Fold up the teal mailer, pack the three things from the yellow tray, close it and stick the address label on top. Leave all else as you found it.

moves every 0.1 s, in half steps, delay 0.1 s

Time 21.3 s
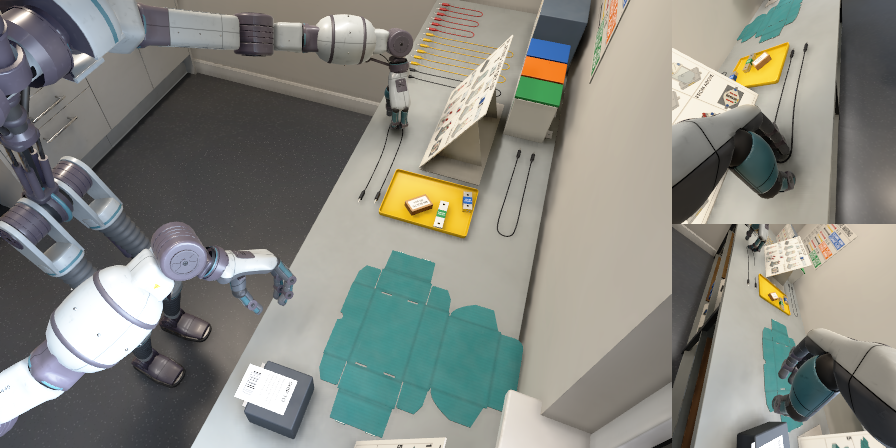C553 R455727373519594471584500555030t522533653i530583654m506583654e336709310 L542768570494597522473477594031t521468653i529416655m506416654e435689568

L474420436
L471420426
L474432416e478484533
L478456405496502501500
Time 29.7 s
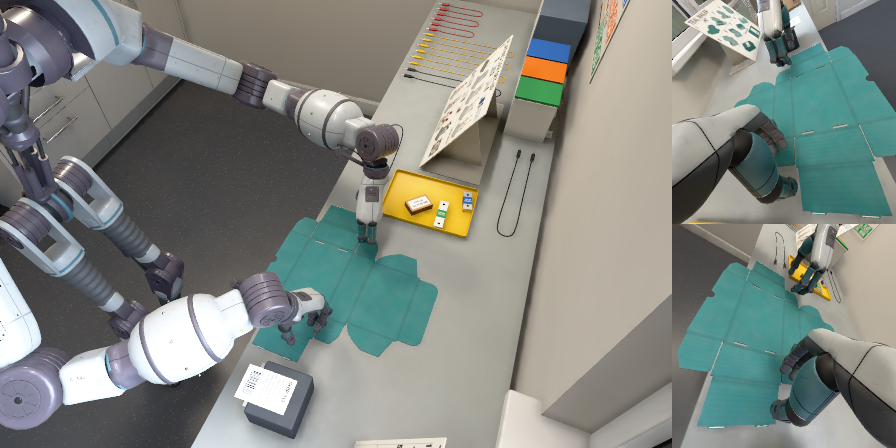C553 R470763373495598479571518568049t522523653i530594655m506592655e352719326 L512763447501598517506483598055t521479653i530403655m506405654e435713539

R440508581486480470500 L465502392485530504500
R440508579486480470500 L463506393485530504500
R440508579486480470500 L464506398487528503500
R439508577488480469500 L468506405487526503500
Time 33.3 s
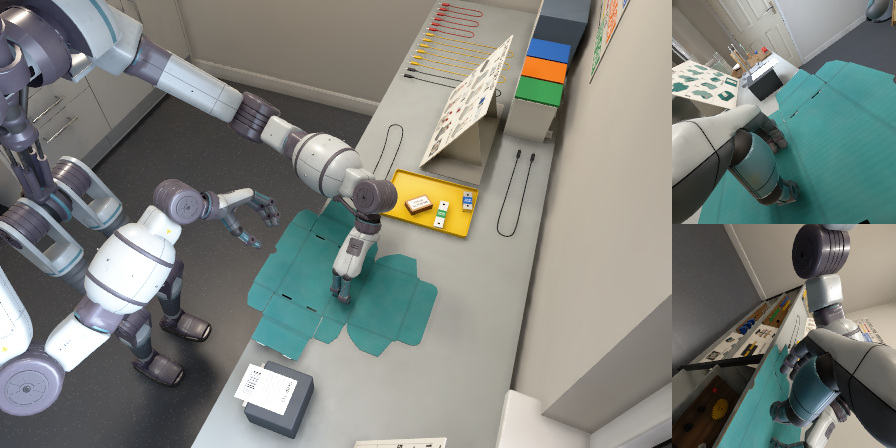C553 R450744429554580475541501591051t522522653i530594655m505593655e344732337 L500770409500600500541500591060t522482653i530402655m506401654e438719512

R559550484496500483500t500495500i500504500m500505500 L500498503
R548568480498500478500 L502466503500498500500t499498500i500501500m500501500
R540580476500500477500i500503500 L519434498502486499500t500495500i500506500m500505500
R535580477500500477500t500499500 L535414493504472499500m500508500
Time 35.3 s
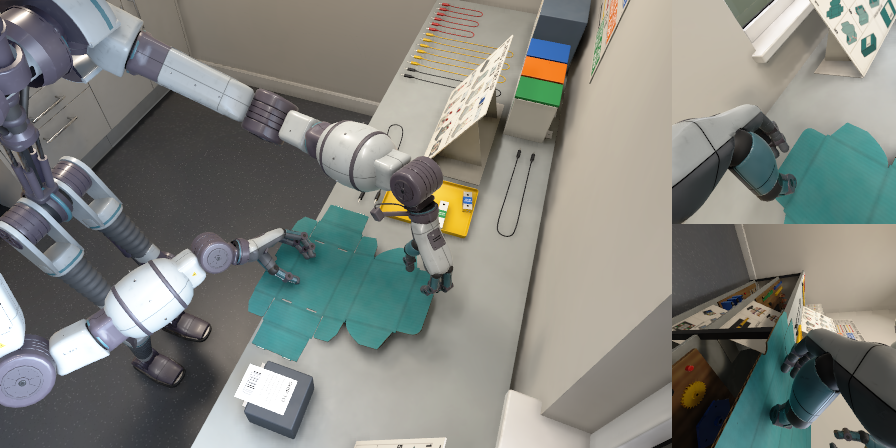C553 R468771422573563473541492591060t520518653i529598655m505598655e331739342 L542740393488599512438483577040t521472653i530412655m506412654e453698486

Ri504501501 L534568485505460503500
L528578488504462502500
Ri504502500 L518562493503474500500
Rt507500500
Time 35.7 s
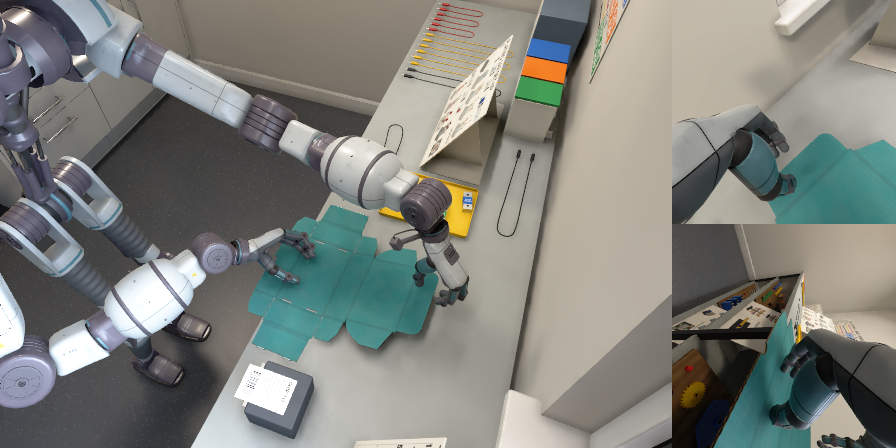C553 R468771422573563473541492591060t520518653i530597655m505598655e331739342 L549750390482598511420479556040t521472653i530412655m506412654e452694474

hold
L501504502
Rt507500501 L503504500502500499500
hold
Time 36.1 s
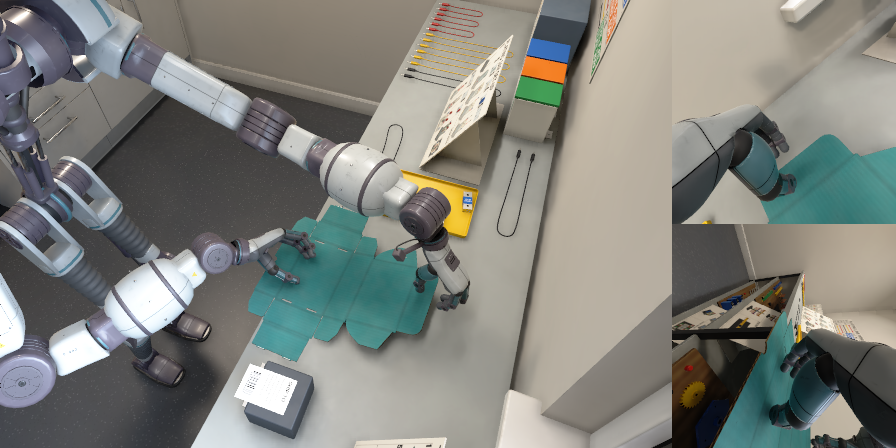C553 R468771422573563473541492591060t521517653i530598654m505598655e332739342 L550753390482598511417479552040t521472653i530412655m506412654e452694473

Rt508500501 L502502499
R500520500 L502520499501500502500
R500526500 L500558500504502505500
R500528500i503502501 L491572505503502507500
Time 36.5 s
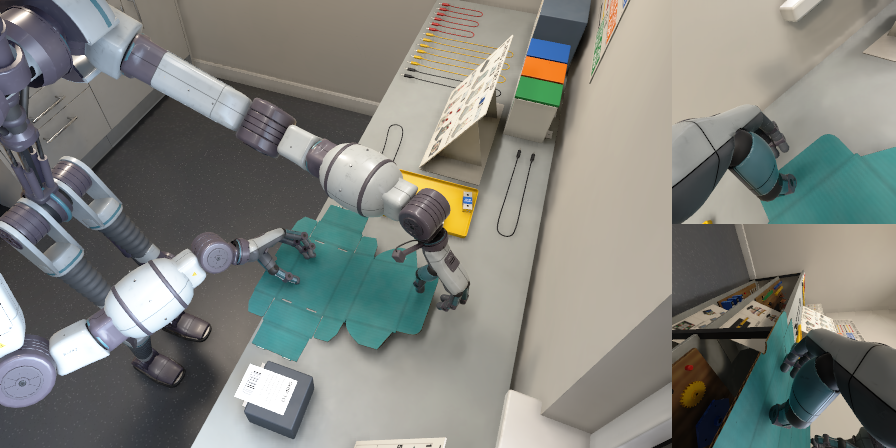C553 R468771422573563473541492591060t521518653i530598654m505598655e332739343 L550754390482598511417479552040t521472653i530412655m506412654e452694472

L471550515e490530526
L461502521504500505500e494538556
L462458523507500509500
Rt509500500 L470430514510500515500
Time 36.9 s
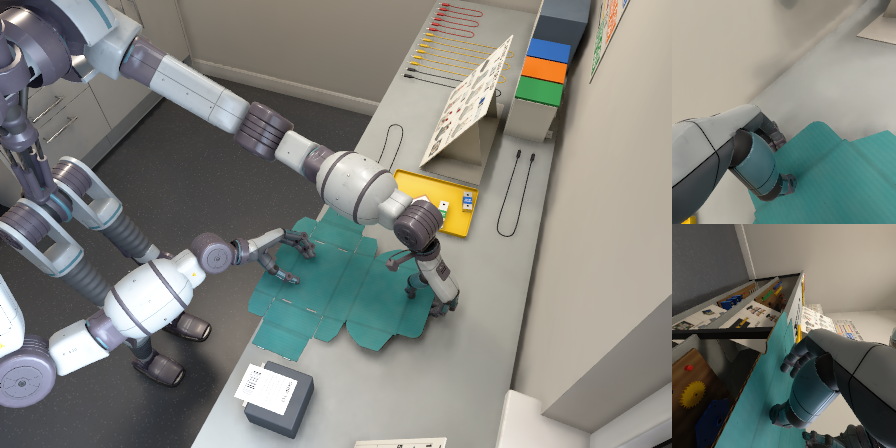C553 R468771422573563473541492591060t520518653i530598655m505598655e331739343 L545763392479597514418474552040t521472653i530411655m506412654e450698475

L476414509509500518500i500502500
Rt510501500i504504501 L472410510511500520500
Ri504504500 L464408519511500520500
L453410525511500517500
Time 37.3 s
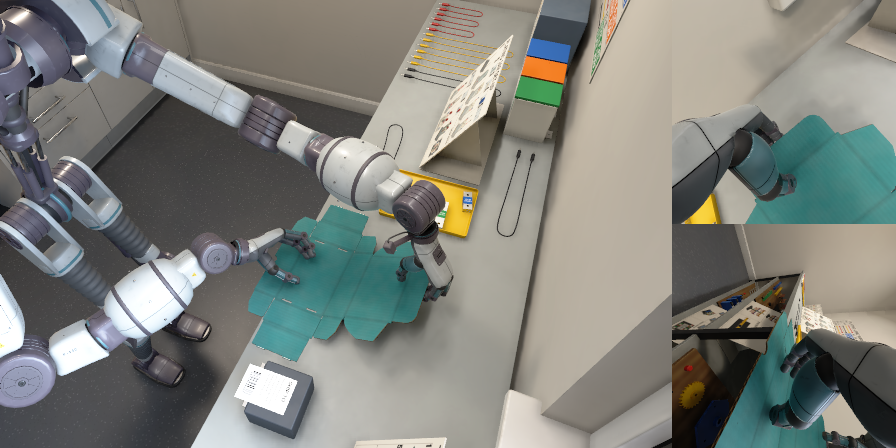C553 R468771422573563473541492591060t520518653i529597655m505598655e331739343 L537747395469593520421463550039t521472653i530412655m506412654e453695477

L443412531508502514500
Rt511500500 L432416534e506506549
L425422537502500506500e501516558
Ri505504501 L420432541e495522558
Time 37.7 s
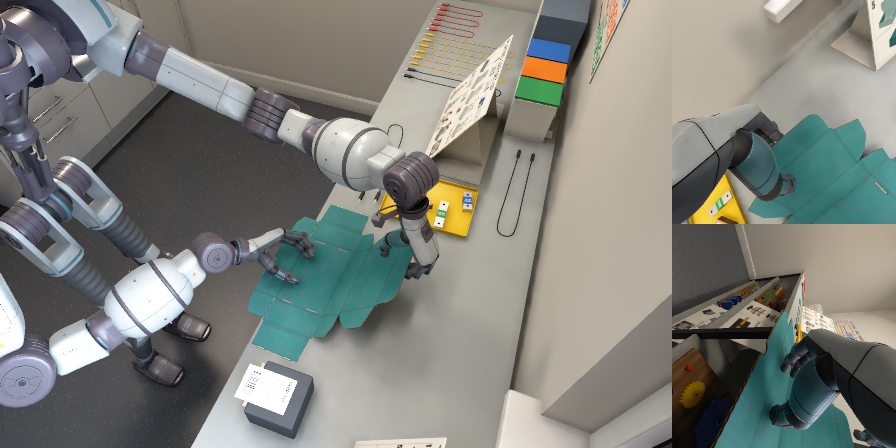C553 R468771422573563473541492591060t520518653i529598654m505598655e331739343 L525729401462589525425455548040t521472653i530411655m506412654e454695485

L414444543e497518564
L410452544e506496585
Rt511501501 L404462546i499502499e516474603
L401474549e516462610
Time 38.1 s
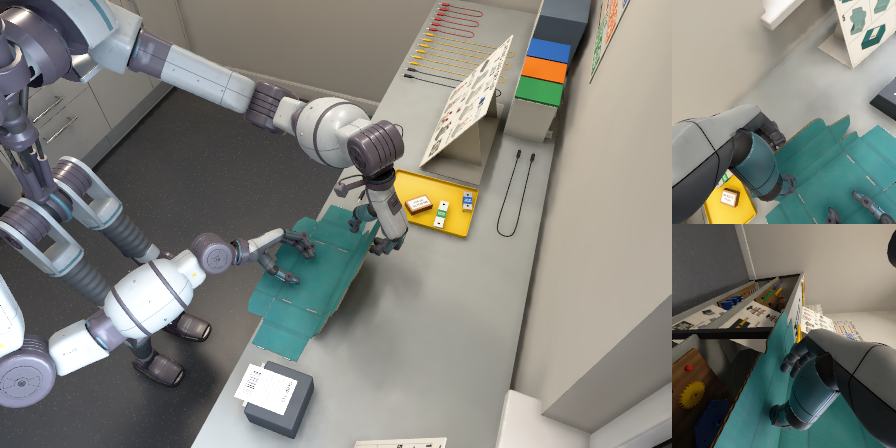C553 R468771422573563473541492591060t521518653i530598654m505598655e331739342 L507717409462589525425455548040t521472653i530411655m506412654e453699500

Rt511501501 L399488550501500504500i500503499e513456610
L399500547e509450608
Rt512500500 L399512547500500503500e500460600
L401524549498500501500e485488587
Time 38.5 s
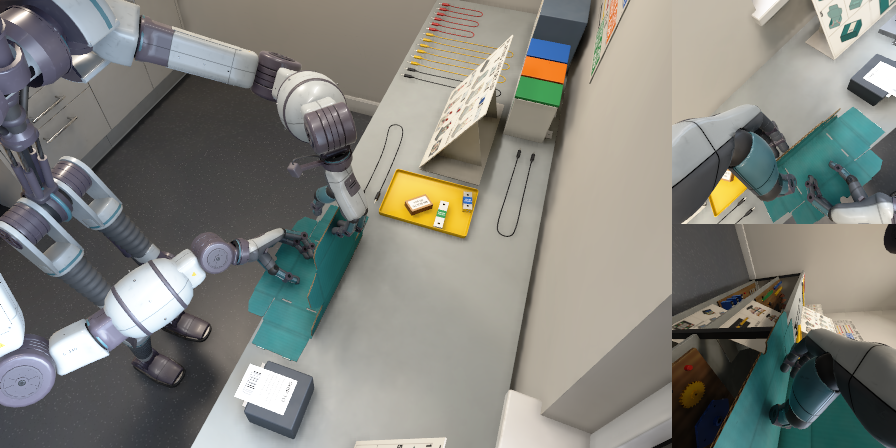C553 R468771422573563473541492591060t521518653i530598655m505598655e331739343 L486714418463589525424455548039t521472653i530412654m506412654e456690522

L402536547497500500500e470516578
L410546544495500497500i500501500e462528571
L420552541493500495500e460528568
Ri504505501 L428560537492500493500e458528567
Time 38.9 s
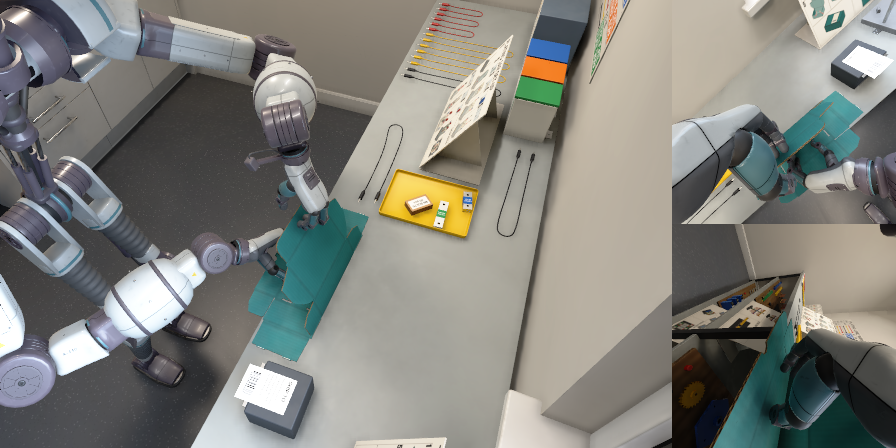C553 R468771422573563473541492591060t521518653i530598655m505598655e331739342 L466721428465591523423458549039t521472653i530412654m506412654e451691538

L431562535493500491500e456526563
L458540521494500492500
L513492494
L564454472i500500501
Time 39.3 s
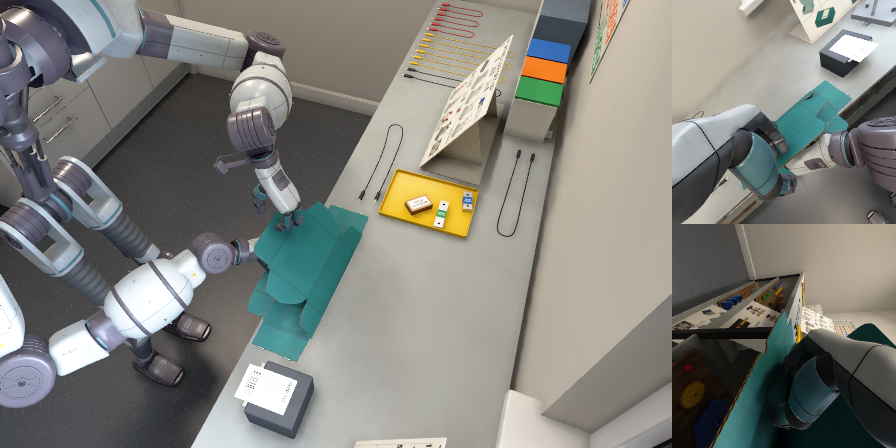C553 R468771422573563473540492591060t521518653i530598655m505598655e332739342 L453731434472594519421466551039t521472653i530413654m506412654e442696551

L587438458500500500500
Rt512501501 L588442460498500497500
L588450463494500492500
Ri503505500 L583454467492500486500e523476474
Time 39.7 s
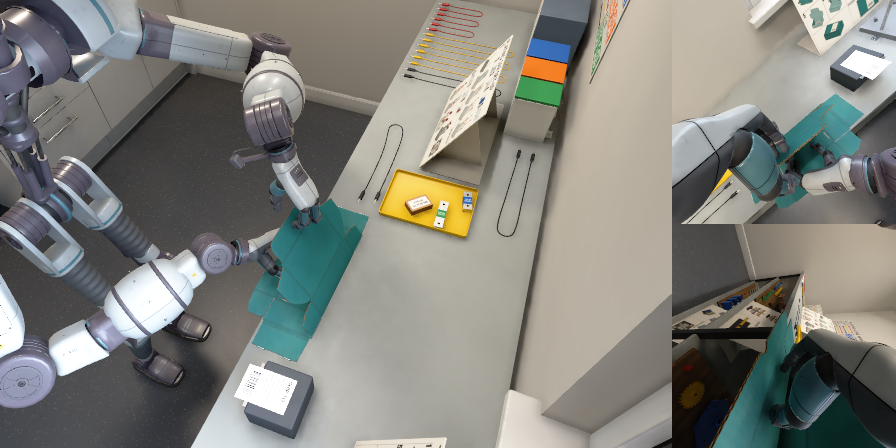C553 R468771422573563473540492591060t521518653i530598655m505598655e331739342 L467720427473595518420467551039t521472653i530412655m506412654e449692542

L575454468488498482500e519476485
Rt513500500 L552450479485502478500t500498500i500505499m500503500
L521454494485506478500t500496500m500504500
L497468510485514478500m500504500
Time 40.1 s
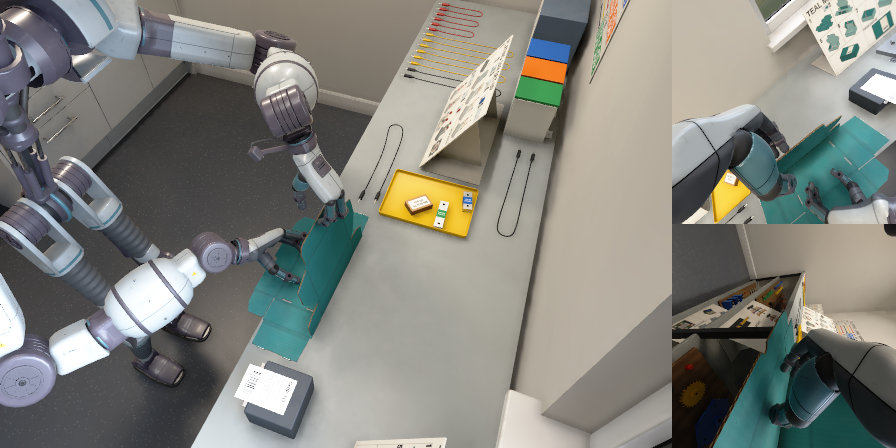C553 R468771422573563472541493591060t521518654i530598654m505598655e331739343 L481711421483598511418480553038t521471653i530413655m506413654e452687539

Rt513500500 L487500518488524484500t500499500m499500500
L485530520490532490500t501493499i500506499m500502500
L485544520491534492500t500501500i500500501m500501500
L490550516492536493500t500501500i500499500m500501500
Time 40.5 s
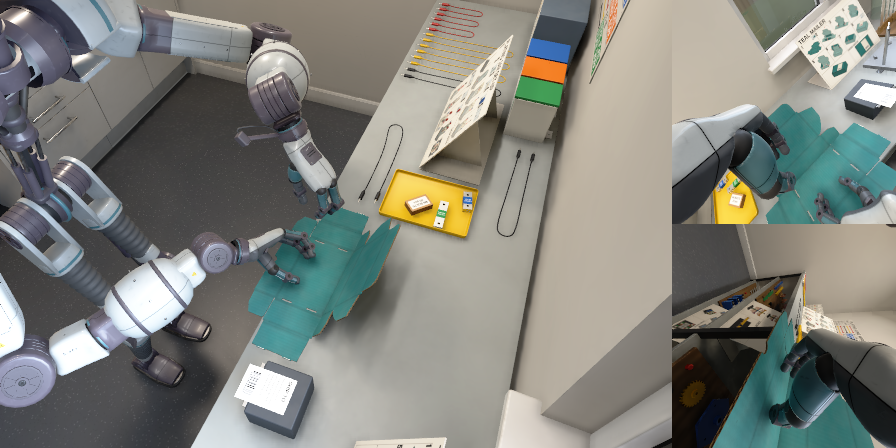C553 R468771422573563473541493591060t521518653i530598654m505598655e332739342 L479708423496600504425494566030t522467653i530418654m506416654e448687548

Rt513500500 L493558511493538495500t499502501
L502566503496538498500i500499500
Rt513499500 L510576497497538500500
Ri504505501 L514580492498538501500
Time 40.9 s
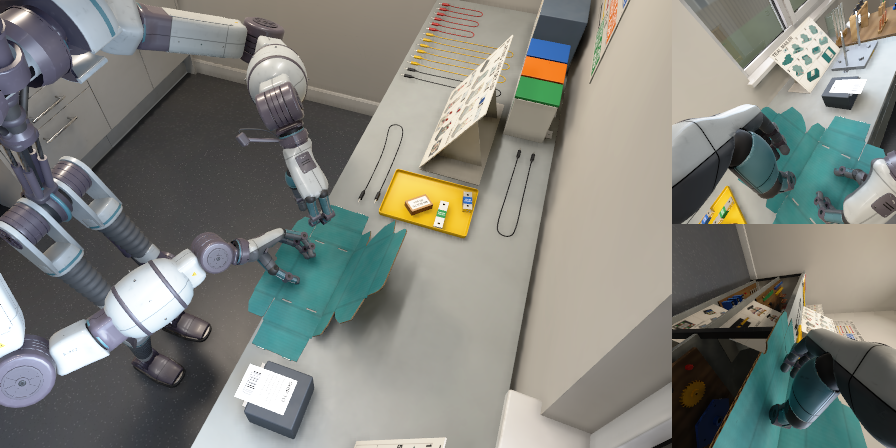C553 R468771422573563473541493591060t521518653i530598654m505598655e332739342 L477719425501600501444500583030t521468653i530417654m506417654e442689557

L514582489498538501500
R493518501t513496500i504508501m500503500 L514580489498538501500
R479496506t513495500i504510501m500504500 L514576492499538498500e498510491
R463484514498502504500t513493500i504510500 L511572494498538497500e500508490
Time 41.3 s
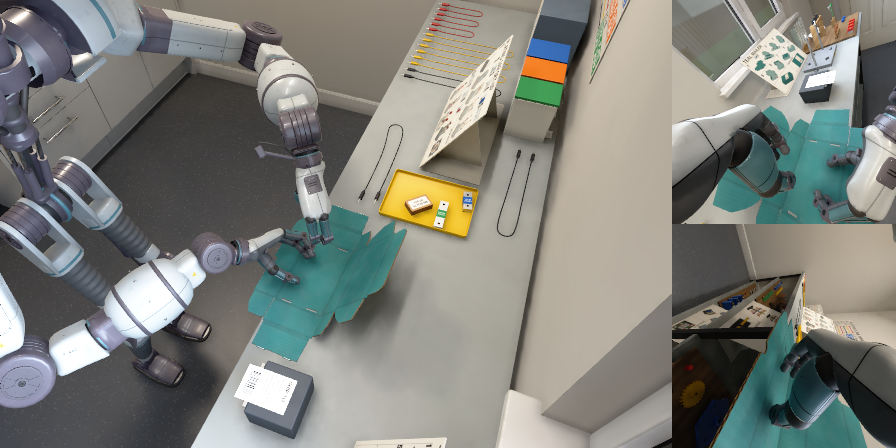C553 R468771421573563473540492591060t522518653i530599655m505599655e331739342 L479735423500600500469500595030t521467653i530417655m506417654e441693557

R445484518496502501500 L509568495498538497500
R431496522493502498500t504497500i497497500 L505570496499538498500
R423504523492500496500t498499500i496494500 L506570495500538497500
R422512524492500496500t490501501 L506570495499538496500
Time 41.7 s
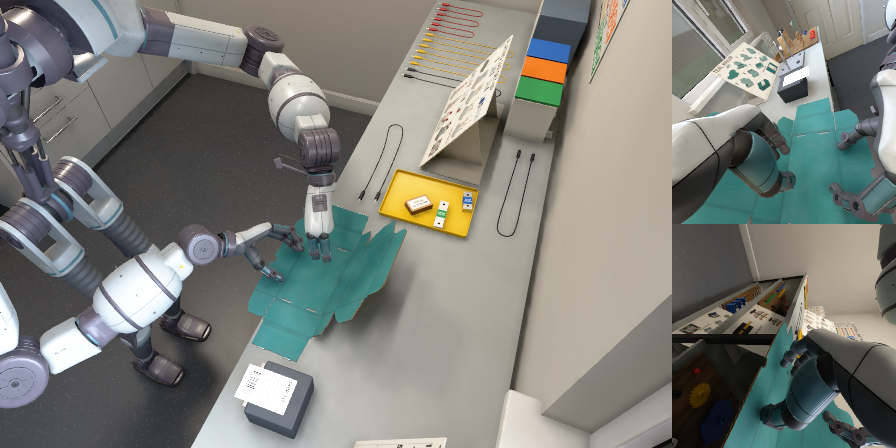C553 R458768425572562470541495591073t534511653i533608655m505602655e325741343 L482749422502600499495501600030t521467653i530417655m506417654e441695554

R425516522492502496500t489502500 L508572494499538496500
R432526521493502498500t492502500 L505572496500534497500
R445538518495502497500 L503566498500526497500
R463552512496500498500 L503558498502516499500
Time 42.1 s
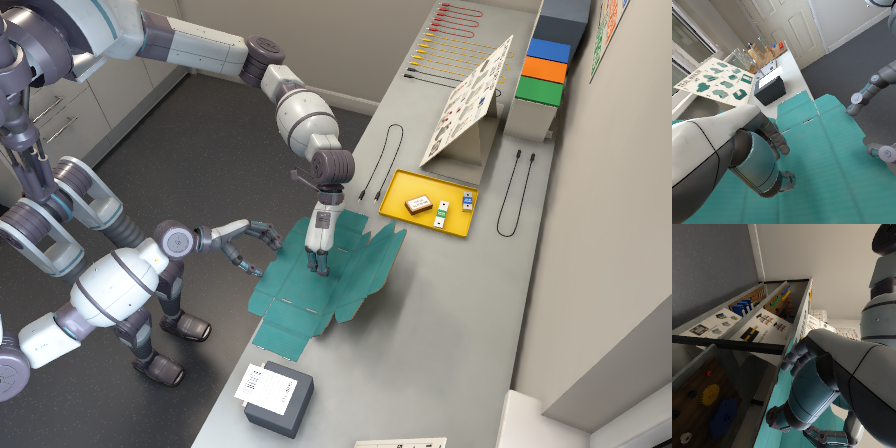C553 R443771429574559467541499591069t523513653i530603655m505602655e311744347 L483762421504600498522501598030t521467653i530417655m506417654e441700548

R482568507 L503552498500506500500
R496564501 L503540498
R498542501500500500500
L498524501
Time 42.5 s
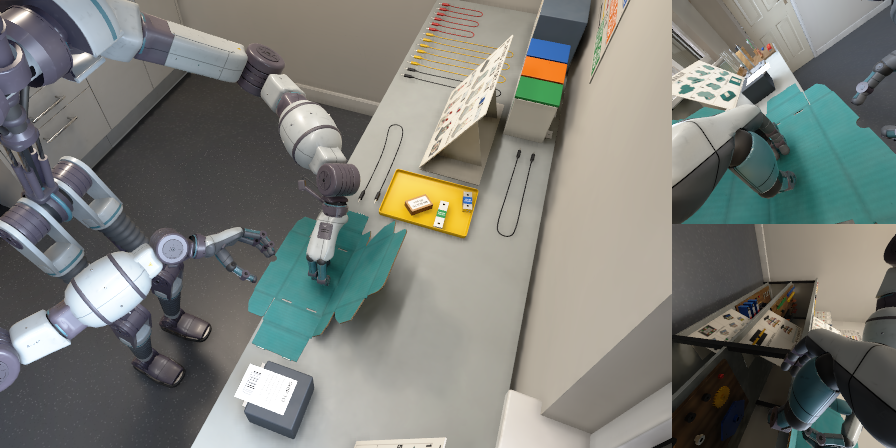C553 R439782430574557466542501591069t522513653i530603655m505602655e304746351 L484770420505600498528501596030t522467653i530417655m506417654e441703544

hold
hold
hold
Lt499499500
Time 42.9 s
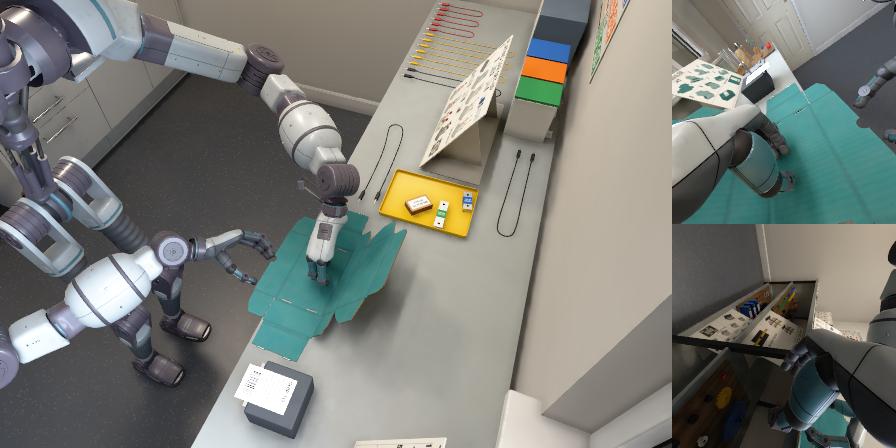C553 R438784430574557466541501591069t522513653i530603655m505602655e303746352 L484770420505600498528500596030t522468653i530417654m506417654e441703544

R504500499
hold
hold
Li501499500
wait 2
R524498488e523496487 L500526503
R542494482e539492482 L500528503i500499501
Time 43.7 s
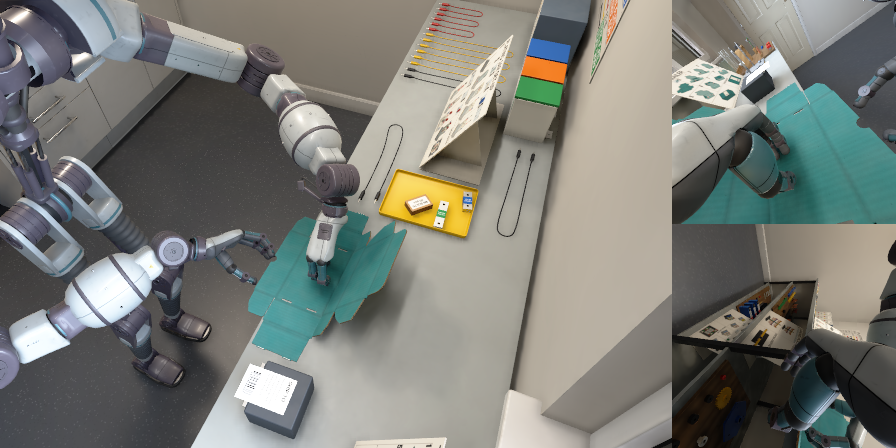C553 R439784430574557466541501591069t522513653i530603655m505602655e303746352 L484770420505600499528500596030t522468653i530417654m506417654e441703544

R545480479 Lt498499500
R531466488502500503500
R522446490505500506500
R527430486508500514500
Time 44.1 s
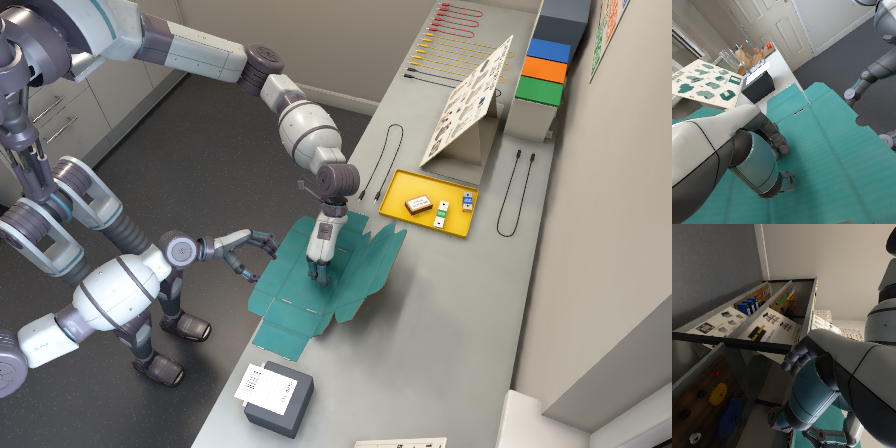C553 R445779428574558466541500591069t522513653i530603655m506602655e310745348 L484770420505600498528501596030t521468653i530417655m506417654e441703544

R542428479512502524500 Lt499498501
R557436475515502532500
R566454470517502537500
R573470467518502539500
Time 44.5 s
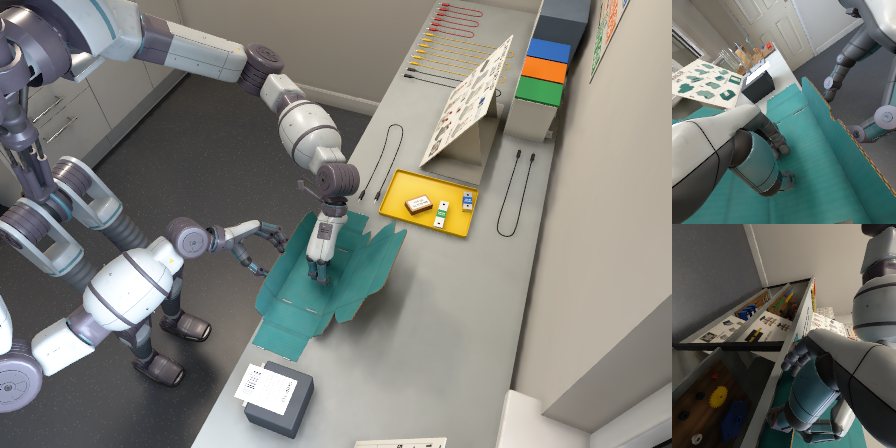C553 R453766424561574472541501591069t522513653i530603655m507602655e331736338 L484770420505600498528500596029t521467654i530417655m506417654e441703544

R571488467519502536500m498500500 L500530500
R559500471517502535500
R512488490517504535500m498500500 Lt498500499i500499500
R465464507516510533500
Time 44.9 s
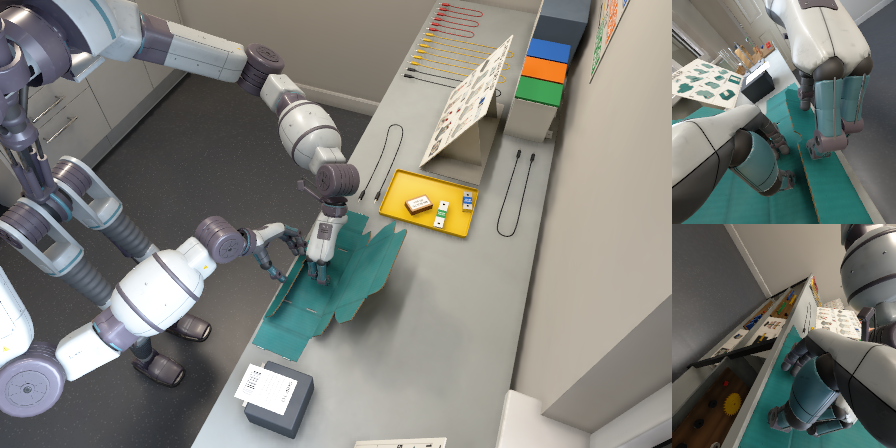C553 R462764420543588480541500591069t522513653i530603655m506602654e344729334 L484770420505600499528500596029t522467654i530417655m506417654e441703544

R433454510515518529500
R430456499516526526500t500502500i500499500m500499500
R438462477516532523500t500505500i500495500m501495500
R443466458516534520500i500492500
